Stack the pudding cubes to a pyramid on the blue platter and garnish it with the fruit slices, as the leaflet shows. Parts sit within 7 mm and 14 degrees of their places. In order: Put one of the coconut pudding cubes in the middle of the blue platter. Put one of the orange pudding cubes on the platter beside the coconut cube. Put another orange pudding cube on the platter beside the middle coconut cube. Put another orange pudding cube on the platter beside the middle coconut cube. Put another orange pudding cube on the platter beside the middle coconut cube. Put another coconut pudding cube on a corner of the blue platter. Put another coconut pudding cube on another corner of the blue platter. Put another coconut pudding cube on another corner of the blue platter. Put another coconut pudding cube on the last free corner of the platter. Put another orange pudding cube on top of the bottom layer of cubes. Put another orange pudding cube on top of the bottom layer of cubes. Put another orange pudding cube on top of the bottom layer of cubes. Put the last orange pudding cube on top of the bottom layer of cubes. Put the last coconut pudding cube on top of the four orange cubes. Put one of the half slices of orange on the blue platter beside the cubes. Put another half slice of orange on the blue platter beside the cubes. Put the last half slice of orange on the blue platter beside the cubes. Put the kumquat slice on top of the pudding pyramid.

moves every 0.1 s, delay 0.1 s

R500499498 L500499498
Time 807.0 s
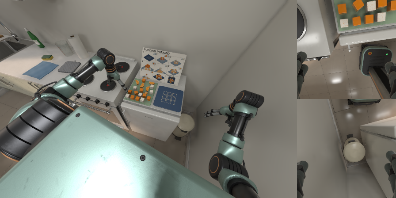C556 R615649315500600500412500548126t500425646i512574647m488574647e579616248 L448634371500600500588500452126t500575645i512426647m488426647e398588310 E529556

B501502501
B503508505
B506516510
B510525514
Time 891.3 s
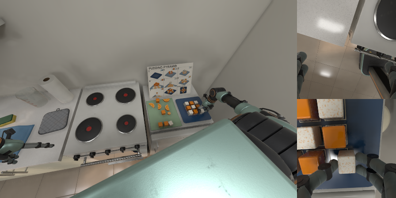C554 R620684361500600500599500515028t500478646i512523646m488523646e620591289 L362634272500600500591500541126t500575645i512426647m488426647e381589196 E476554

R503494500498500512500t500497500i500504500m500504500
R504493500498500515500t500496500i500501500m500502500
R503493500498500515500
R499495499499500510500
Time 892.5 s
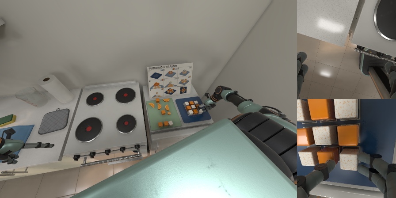C554 R615681360478597496596522515037t500473646i512527647m488527647e620589291 L362634272500600500591500541126t500575645i512426647m488426647e380589196 E476554

hold
R500490499t500499500m500501500
R497482499
R481481499500500499500
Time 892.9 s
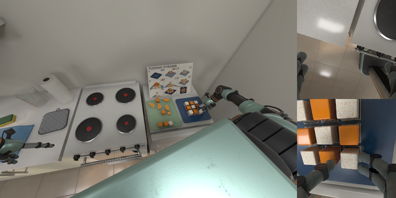C554 R615678360478598497596522515038t500472646i512527647m488527647e622586291 L362634272500600500591500541126t500575645i512426647m488426647e380589196 E476554

R463486498499499498500
R447491497499499496500
R436495497499499495500
R433498497500499495500
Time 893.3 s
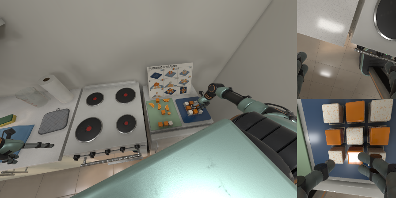C554 R595674359483599495597517516038t500472646i512527647m488527647e621588290 L362634272500600500591500541126t500575645i512426647m488426647e380589196 E476554

R433499497500498495500
R433499497499498495500
R433499498499499495500
R433500498499499495500
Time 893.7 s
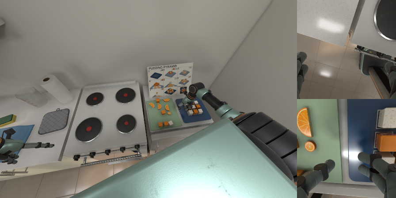C554 R568674359491599494598510518038t500472646i512527647m488527647e604608289 L362634272500600500591500541126t500575645i512426647m488426647e380589196 E476554

R433501497499498495500
R437502497499498495500
R445504497500499495500
R460507498
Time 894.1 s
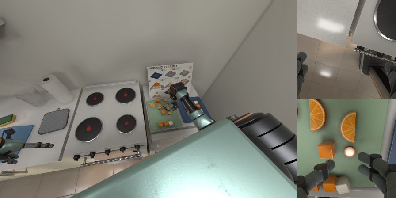C554 R542675358498600493598504520038t500472646i512527647m488527647e575623289 L362634272500600500591500541126t500575645i512426647m488426647e381589196 E476554

R478508498500499498500
R493505499
R499502499500500500500
hold
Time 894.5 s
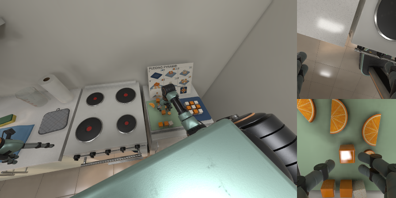C554 R536678357500600493598502521038t500472646i512527647m488527647e567624288 L362634272500600500591500541126t500575645i512426647m488426647e381588196 E476554

hold
R501509500
R501517500
R501519499
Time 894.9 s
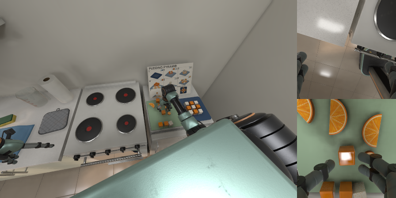C554 R536681358500600492598502520038t500472646i512527647m488527647e567624288 L362634272500600500591500541126t500575645i512426647m488426647e381589196 E476554

R501514499
R502509499
hold
hold
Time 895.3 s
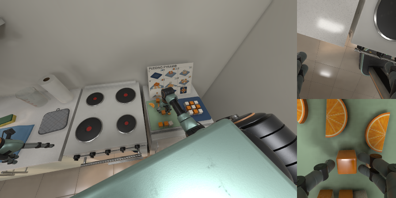C554 R536686357500600493598502520038t500472646i512527647m488527647e566625288 L362634272500600500591500541126t500575645i512426647m488426647e381589196 E476554

hold
hold
hold
R501499500
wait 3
Rt500506500i500495500m500495500
hold
Rt500506500i500495500m500495500
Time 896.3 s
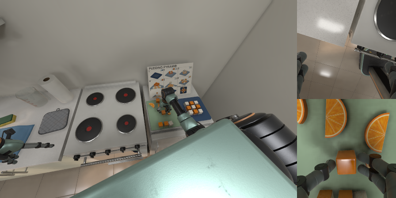C554 R536686358500600493598502520033t500475646i512525647m488525647e566625288 L362634272500600500591500541126t500575645i512426647m488426647e381589196 E476554

Ri500495500m500495500
Rt500502499i500499500m500499500
Rt500504498i500498499m500498499
R501496500
R501489500t500505499i500497499m500497499
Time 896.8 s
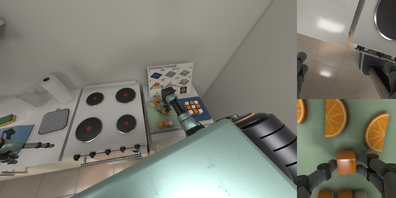C554 R536686358500600493598502520028t500478645i512523647m488523647e566625288 L362634272500600500591500541126t500575645i512426647m488426647e381589196 E476554

R509483500500501500500i500496499
R522481501
R538482502
R552485504500501501500
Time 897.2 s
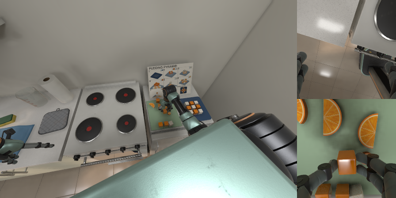C554 R540680358500600493598501520027t500479645i512522646m488523646e571624289 L362634272500600500591500541126t500575645i512426647m488426647e381589196 E476554

R562487506
R566489506
R566490505500501500500
R565491505500502500500
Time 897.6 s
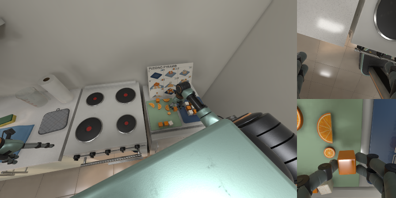C554 R566674361499600493598502518026t500479645i512522646m488522646e599610291 L362634272500600500591500541126t500575645i512426647m488426647e380589196 E476554

R563492505
R563492505500501500500
R562493505
R557495505500501500500
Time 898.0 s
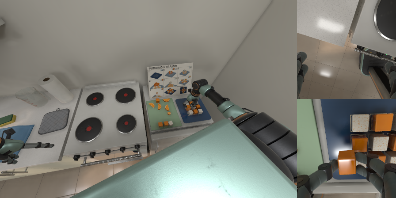C554 R593671363499600493599502516026t500479645i512522646m488522646e616594293 L362634272500600500591500541126t500575645i512426647m488426647e381589196 E476554

R545498503
R530502502
R515504500
hold
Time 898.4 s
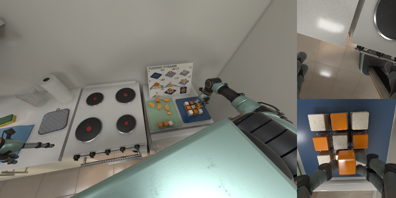C554 R609671365498600493599503516026t500479645i512522646m488522646e618589294 L362634272500600500591500541126t500575645i512426647m488426647e380589196 E476554

hold
hold
hold
hold
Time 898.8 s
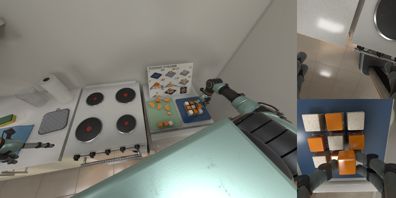C554 R609672365499600493599502516026t500479645i512522646m488522646e618589294 L362634272500600500591500541126t500575645i512426647m488426647e380589196 E476554

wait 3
R499505499
R498511499500501499500
R498512499
R499508499
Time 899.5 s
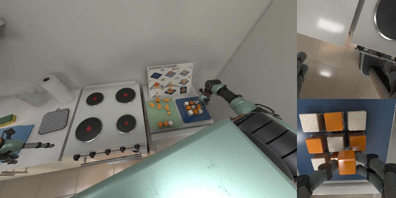C554 R609675365500600492599502515026t500479645i512522646m488522646e617592294 L362634272500600500591500541126t500575645i512426647m488426647e380589196 E476554

R500503499
hold
hold
R500500499t500501500i500499500m500498500
Rt500500501i500499500m500499500
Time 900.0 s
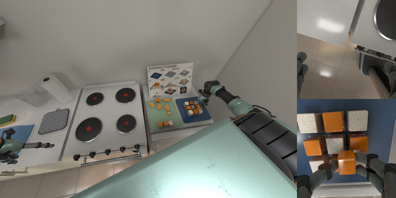C554 R609677365500600493599501515026t500479645i512522646m488522646e615594294 L362634272500600500591500541126t500575645i512426647m488426647e380589196 E476554

Rt500499500i500502500m500502500
R500498499t500497500i500503500m500503500
R500495499t500496499i500504500m500505500
R501492499t500494500i500505500m500505500
R500486499i500503500m500502500
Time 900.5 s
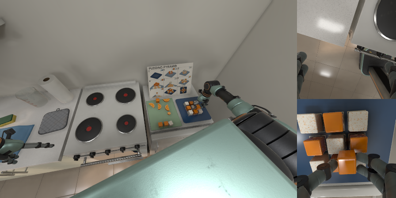C554 R609676365500600493599501515033t500475646i512525647m488526647e616593293 L362634272500600500591500541126t500575645i512426647m488426647e381589196 E476554

R496482500t500497500
R483483504
R468488508501501500500
R453495512501502500500
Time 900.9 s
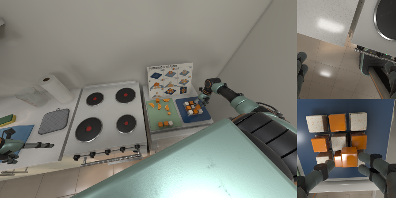C554 R604670366500600493599501515039t500471646i512528647m488527647e616592295 L362634272500600500591500541126t500575645i512426647m488426647e380589196 E476554

R444499515501502500500
R439502517502503500500
R440504516502503500500
R440505516502503500500
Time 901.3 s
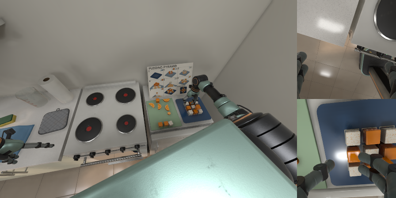C554 R581670373500600495599501511039t500471646i512528647m488527647e599607299 L362634272500600500591500541126t500575645i512426647m488426647e381589196 E476554

R440504516502503500500
R440504516502502499500
R441505516502502499500
R440505516502503500500
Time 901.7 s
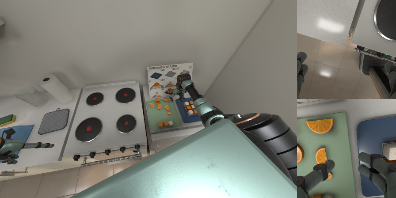C554 R556672380500600497600500508039t500471646i512528647m488527647e575615306 L362634272500600500591500541126t500575645i512426647m488426647e381589196 E476554

R442505515502503500500
R446506514
R453508512501502500500
R468509508
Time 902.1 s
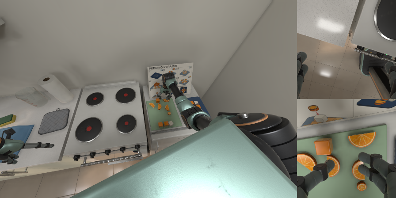C554 R533675386500600499600500504039t500471646i512528647m488527647e554613312 L362634272500600500591500541126t500575645i512426647m488426647e381588195 E476554

R483508505
R495505502501500500500
hold
hold
